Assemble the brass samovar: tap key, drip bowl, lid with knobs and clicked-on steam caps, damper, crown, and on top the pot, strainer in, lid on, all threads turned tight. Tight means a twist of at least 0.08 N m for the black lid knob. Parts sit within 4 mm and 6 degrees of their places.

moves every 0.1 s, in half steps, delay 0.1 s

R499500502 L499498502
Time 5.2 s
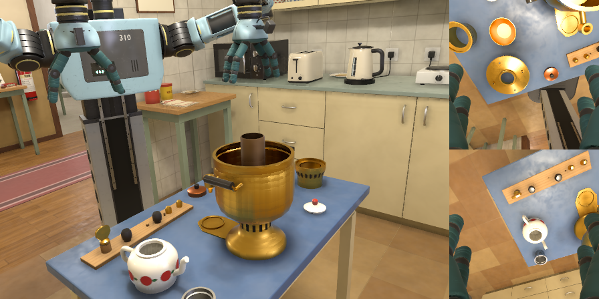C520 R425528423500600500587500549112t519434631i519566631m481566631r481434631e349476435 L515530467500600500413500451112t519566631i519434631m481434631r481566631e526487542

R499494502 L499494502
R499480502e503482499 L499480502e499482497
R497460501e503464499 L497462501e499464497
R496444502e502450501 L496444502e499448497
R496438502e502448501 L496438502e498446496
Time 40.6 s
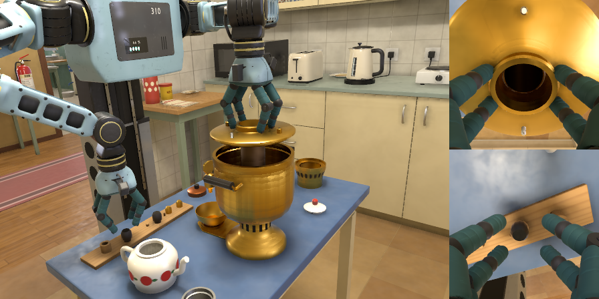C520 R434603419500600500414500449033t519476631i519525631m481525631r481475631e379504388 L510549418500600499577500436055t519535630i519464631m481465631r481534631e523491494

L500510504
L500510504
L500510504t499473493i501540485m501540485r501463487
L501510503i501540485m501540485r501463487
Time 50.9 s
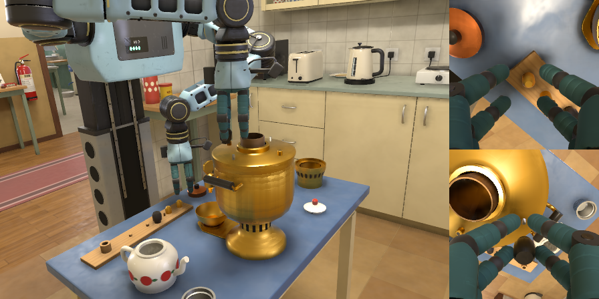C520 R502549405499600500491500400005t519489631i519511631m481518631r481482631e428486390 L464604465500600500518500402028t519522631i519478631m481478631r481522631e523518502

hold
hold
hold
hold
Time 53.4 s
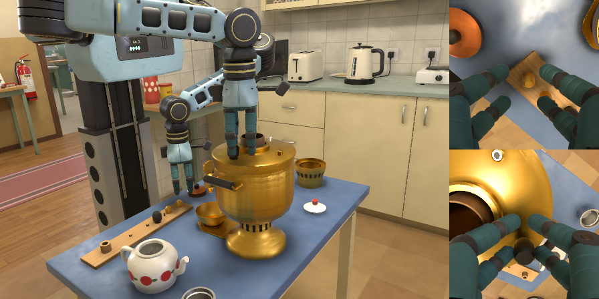C520 R504557404500600500483500401005t519489631i519511631m481518631r481482631e430490391 L464604465500600500518500402028t519522631i519478631m481478631r481522631e523518502

R491500485501624498500
R485500486500634500500
R481500488500640500500
R479500492500640500500
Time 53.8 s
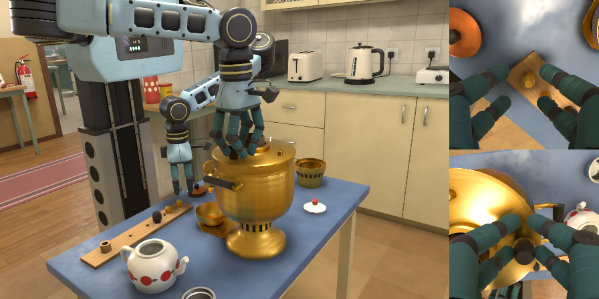C520 R503557401501600500422501437005t519489631i519511631m481518631r481482631e428490390 L463604465500600500518500402028t519522631i519478631m481478631r481522631e523518502

R479500496500640500500e487492494
R478500500500640500500
R478500505500640500500
R477500509502640501500
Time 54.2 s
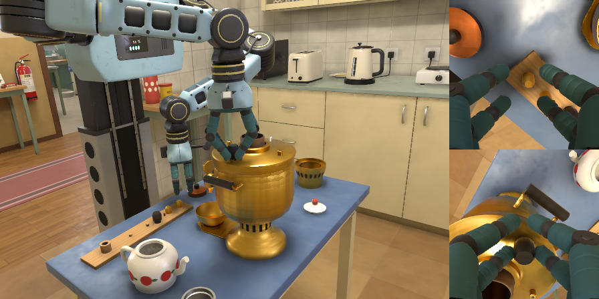C520 R499557400501600500401501516005t519489631i519511631m481518631r481482631e424489389 L463604465500600500518500402028t519522631i519478631m481478631r481522631e523518502

R480500513502640501500
R484500518502642501500
R487500520500642500500
R490500522500640500500e502492501
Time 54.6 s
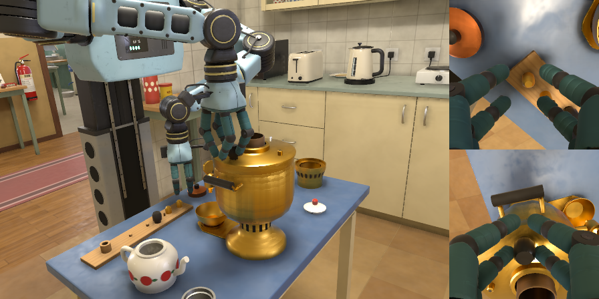C520 R496557402501600500446501584005t519489631i519511631m481518631r481482631e422489388 L464604465500600500518500402028t519522631i519478631m481478631r481522631e523518502

R495500523502640501500
R499500523502640501500
R504500524502638501500
R506500520502624501500
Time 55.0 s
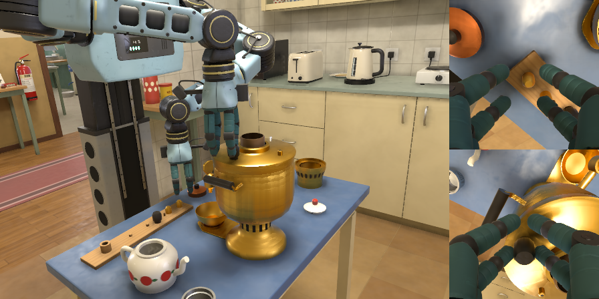C520 R495557406501600500526500597005t519489631i519511631m481518631r481482631e422488388 L463604465500600500518500402028t519522631i519478631m481478631r481522631e523518502

R506500516500602500500
R505500510500564500500
R501500506500532500500
hold
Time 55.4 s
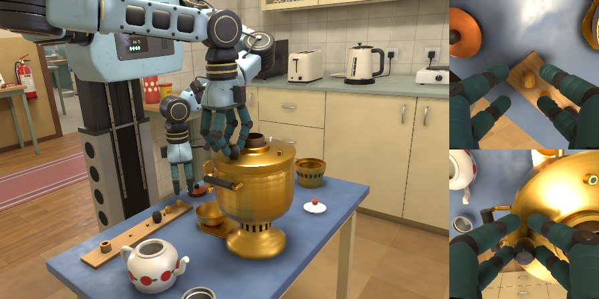C520 R497557408500600499573500569005t519489631i519511631m481518631r481482631e424488389 L464604465500600500518500402028t519522631i519478631m481478631r481522631e523518502

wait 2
Rm500486495r500513495
Rm500495499r500505499
Rt500499500i500501500m500501500r500499500
Rt500496500i500504500m500503500r500497500
Rt500494500i500506500m500505500r500495500
Rt500488500i500512500m500510500r500490500
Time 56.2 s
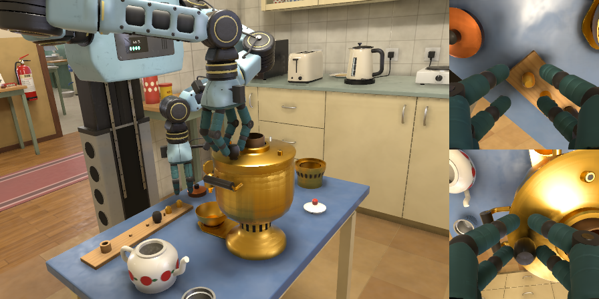C520 R497557408500600500574500567008t519488631i519512631m481520631r481481631e424488389 L464604465500600500518500402028t519522631i519478631m481478631r481522631e523518502

Rm500508500r500494500
Rt500494500m500502500r500499500
R499498502500496500500m500496500
R497498498500470500500
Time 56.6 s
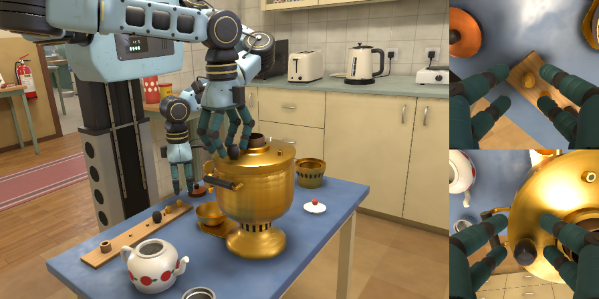C520 R496557408500600500574500567030t519477631i519523631m481528631r481474631e424488389 L464604465500600500518500402028t519522631i519478631m481478631r481522631e523518502

R494498494500438500500
R492498490500406500500
R493500486500386500500e492496497
R494500484500374500500
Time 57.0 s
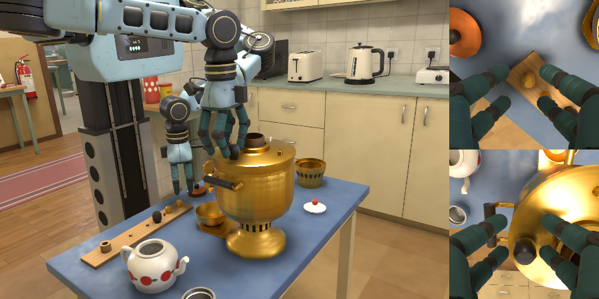C520 R496557407500600500551500586031t519477631i519524631m481524631r481476631e423488388 L464604465500600500518500402028t519522631i519478631m481478631r481522631e523518502

R497498482498370499500
R502498482498368499500
R506498483498368499500
R510500485497368501500
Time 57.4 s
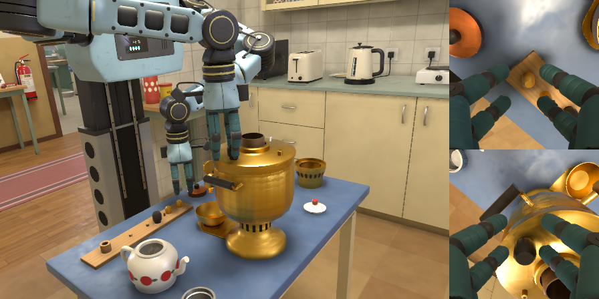C520 R495557404501600500478500597031t519477631i519524631m481523631r481476631e421488388 L463604465500600500518500402028t519522631i519478631m481478631r481522631e523518502

R513500487497368501500
R515500491500368500500
R519498493500368500500
R518498497498368499500e521496508
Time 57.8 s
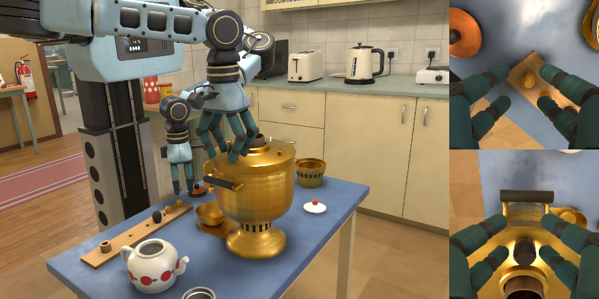C520 R497557401500600500415500553031t519477631i519524631m481523631r481476631e423489388 L464604465500600500518500402028t519522631i519478631m481478631r481522631e523518502

R519498500498368499500e521498508
R518498505498368499500e521502508
R518498509498368499500e521506508
R517498514498368499500e516506508
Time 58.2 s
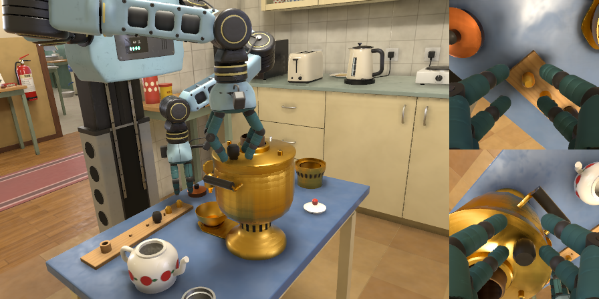C520 R501557400500600500403500477031t519477631i519524631m481523631r481476631e426489390 L464604465500600500518500402028t519522631i519478631m481478631r481522631e523518502

R515498517500370500500e518504509
R511498516500386500500e515504507
R507498514500406500500e508500505
R504500509500440500500
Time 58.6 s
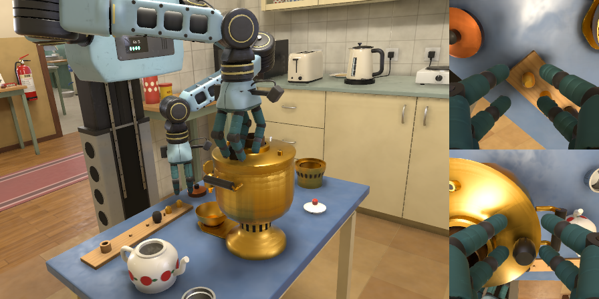C520 R504557402500600500445500416031t519477631i519524631m481523631r481476631e429490391 L464604465500600500518500402028t519522631i519478631m481478631r481522631e523518502

hold
hold
hold
hold
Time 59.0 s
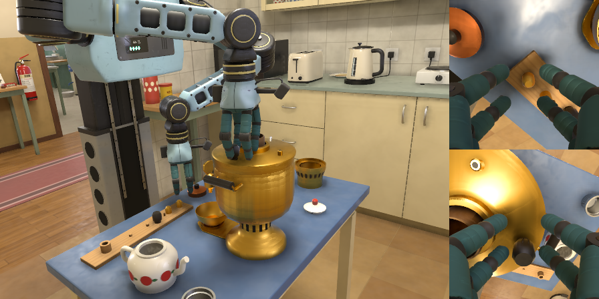C520 R504557403500600500469500405031t519477631i519524631m481523631r481476631e430490391 L464604465500600500518500402028t519522631i519478631m481478631r481522631e523518502

Rt500509500i500492500m500492500r500507500
Rt500512500i500490501m500482495r500516497
Rt500511500i500490500m500482494r500518494
Ri500492500m500482493r500518493
Rm500482493r500518493
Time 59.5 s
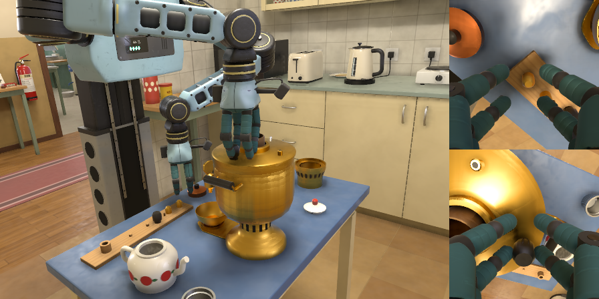C520 R504557403500600500469500405012t519487631i519516632m481517631r481481631e430490391 L464604465500600500518500402028t519522631i519478631m481478631r481522631e523518502

hold
hold
hold
hold
R497498498500530500500
